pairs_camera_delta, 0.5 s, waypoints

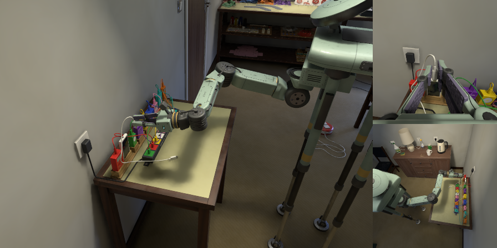R -195 -9 1110, -97 4 25, 17 -62 77, 12. Base. Camera 872, 0 -81 -58

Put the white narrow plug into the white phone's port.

position x=-53 y=+27 z=+36 rotation rx=-2.3 ry=-1.7 rz=+9.4 grip=-12 | base forward=+0 left=+0 turn_left=+0.0
